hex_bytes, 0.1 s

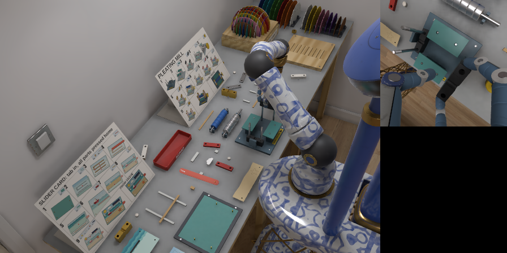R 234 1142 1160, -17 95 -28, 49 32 81, 61, tips 0 -23 143, 44 18 146, -42 17 146. Base. Camera 1290, -7 73 68, 100 9 0

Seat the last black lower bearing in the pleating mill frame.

7F981581A800800800ABD800800800800800800800800800800800800
